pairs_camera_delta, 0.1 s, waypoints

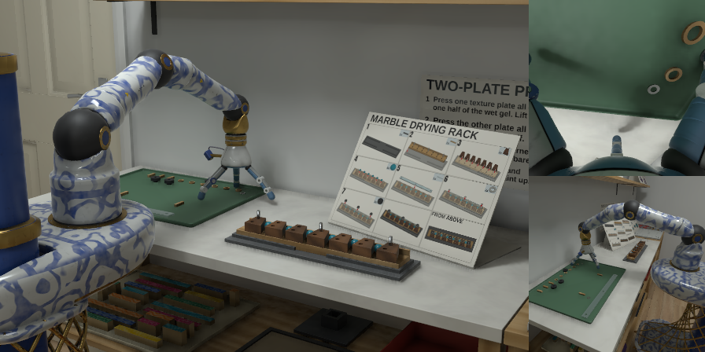R -77 61 2064, 1 98 18, 85 -10 52, 142, tips 0 -109 127, 96 55 128, -95 55 129. Base. Camera 597, -1 -97 -26

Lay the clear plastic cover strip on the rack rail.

position x=-5 y=+6 z=-8 rotation rx=-0.1 ry=+0.3 rz=+0.1 thumb thumb_x=+0 thumb_y=+0 thumb_z=+0 index index_x=-1 index_y=+0 index_z=+1 middle middle_x=+0 middle_y=+0 middle_z=-1 | base forward=+0 left=+0 turn_left=+0.0
